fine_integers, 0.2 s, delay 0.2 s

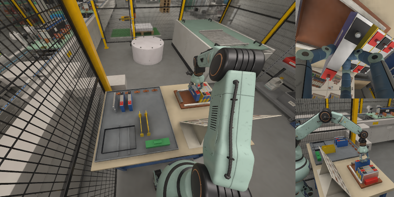R 566 -271 133, -1 -25 -97, 0 -97 25, 17, tips 0 -28 147, 7 9 142, -7 9 142. Base. Camera 45 199 705, 63 -9 -77, -14 -99 0
56558,-27109,13330,28895,25,-156,1737,0,-2781,14656,673,856,14173,-738,864,14183,0,0,0

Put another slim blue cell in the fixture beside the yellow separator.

56607,-27196,13066,28787,13,-47,234,0,1017,12357,563,-1541,13269,-434,-1535,13178,-6,-4,0
